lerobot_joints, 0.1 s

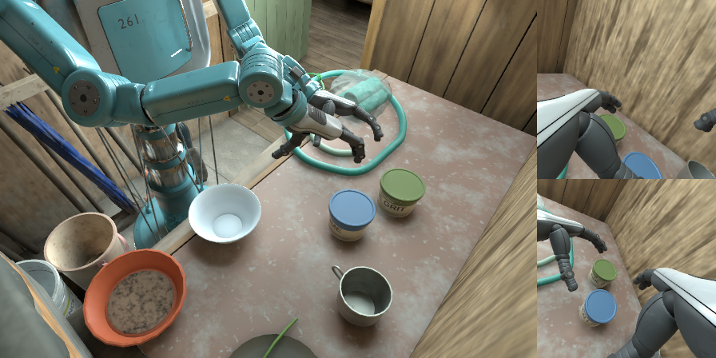R joints 63 1 -46 61 44 -70 -1, 595 23 1050, -2 3 -100, 74 67 0, 96, tips 15 -31 111, 21 124 112, 4 125 113. L joints 16 12 -23 97 -22 -42 114, 593 154 1002, 71 -56 -42, -62 -79 0, 96, tips 15 26 115, 21 -120 115, 4 -120 117. Torso joints 417. Camera 854 -403 1546, -44 49 -75, 74 67 0
{"right_j1.pos": 63.4, "right_j2.pos": 0.9, "right_j3.pos": -45.6, "right_j4.pos": 61.1, "right_j5.pos": 43.7, "right_j6.pos": -69.8, "right_j7.pos": -1.2, "right_grip.pos": 100, "right_thumb_x.pos": 15.0, "right_thumb_y.pos": -31.1, "right_thumb_z.pos": 111.3, "right_index_x.pos": 21.1, "right_index_y.pos": 124.3, "right_index_z.pos": 112.0, "right_middle_x.pos": 3.9, "right_middle_y.pos": 125.3, "right_middle_z.pos": 112.8, "left_j1.pos": 15.6, "left_j2.pos": 12.0, "left_j3.pos": -23.0, "left_j4.pos": 96.9, "left_j5.pos": -22.2, "left_j6.pos": -42.1, "left_j7.pos": 114.1, "left_grip.pos": 100, "left_thumb_x.pos": 15.1, "left_thumb_y.pos": 26.2, "left_thumb_z.pos": 114.7, "left_index_x.pos": 21.1, "left_index_y.pos": -120.0, "left_index_z.pos": 115.1, "left_middle_x.pos": 4.0, "left_middle_y.pos": -120.3, "left_middle_z.pos": 116.7, "t1.pos": 417.4}

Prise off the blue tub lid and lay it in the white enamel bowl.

{"right_j1.pos": 63.3, "right_j2.pos": 1.0, "right_j3.pos": -44.7, "right_j4.pos": 63.3, "right_j5.pos": 42.6, "right_j6.pos": -71.2, "right_j7.pos": -0.5, "right_grip.pos": 100, "right_thumb_x.pos": 15.2, "right_thumb_y.pos": -31.3, "right_thumb_z.pos": 111.2, "right_index_x.pos": 21.0, "right_index_y.pos": 124.5, "right_index_z.pos": 111.9, "right_middle_x.pos": 3.9, "right_middle_y.pos": 125.2, "right_middle_z.pos": 112.9, "left_j1.pos": 15.7, "left_j2.pos": 12.3, "left_j3.pos": -22.9, "left_j4.pos": 98.5, "left_j5.pos": -21.9, "left_j6.pos": -42.9, "left_j7.pos": 113.7, "left_grip.pos": 100, "left_thumb_x.pos": 15.0, "left_thumb_y.pos": 26.7, "left_thumb_z.pos": 114.1, "left_index_x.pos": 21.1, "left_index_y.pos": -120.2, "left_index_z.pos": 115.0, "left_middle_x.pos": 4.0, "left_middle_y.pos": -120.5, "left_middle_z.pos": 116.6, "t1.pos": 393.8}
